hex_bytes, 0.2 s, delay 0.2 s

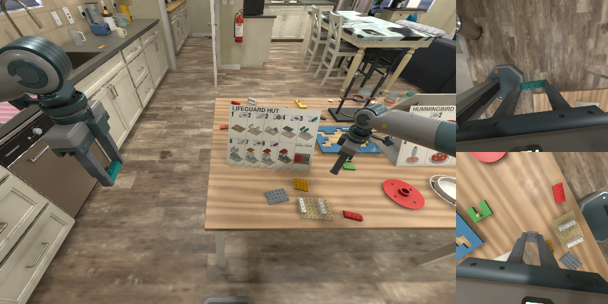R 455 584 487, 0 100 0, -67 0 -74, 31. L -299 362 296, 0 100 0, -8 0 100, 63. Base. Head 0 45. Camera 710, 0 71 71, 100 0 0

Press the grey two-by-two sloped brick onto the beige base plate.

86D86C7CA7F17F0AEDFFC800800800800800800974800800800800800
